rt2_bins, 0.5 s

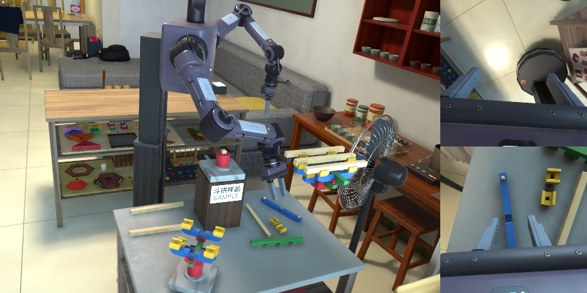R 486 -238 79, 35 -28 -89, -63 -78 -1, 45. L 398 333 247, 0 0 -100, 0 -100 0, 110. Base. Camera 357 -1580 854, -8 91 -41, 99 14 10

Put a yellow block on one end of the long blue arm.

0 140 51 132 147 150 105 151 128 128 128 128 128 128 0 128 128 128
